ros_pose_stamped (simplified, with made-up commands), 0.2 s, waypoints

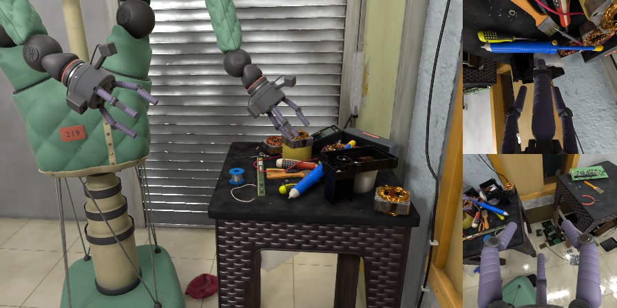R 531 111 267, 48 72 -51, 87 -31 38, 81. L 396 527 145, 45 53 -72, -83 54 -13, 56. Camera 1351 57 495, -89 27 -37, 30 95 -3
right_pose: {position: {x: 0.5309, y: 0.1113, z: 0.2673}, orientation: {x: -0.654, y: -0.571, z: -0.479, w: 0.129}}
right_gripper: {position: 0.0813}
left_pose: {position: {x: 0.3963, y: 0.5272, z: 0.1451}, orientation: {x: -0.463, y: 0.803, z: 0.125, w: 0.353}}
left_gripper: {position: 0.0561}

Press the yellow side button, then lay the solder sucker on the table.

right_pose: {position: {x: 0.5310, y: 0.1113, z: 0.2678}, orientation: {x: -0.654, y: -0.572, z: -0.479, w: 0.128}}
left_pose: {position: {x: 0.3867, y: 0.5155, z: 0.1777}, orientation: {x: -0.464, y: 0.804, z: 0.125, w: 0.351}}
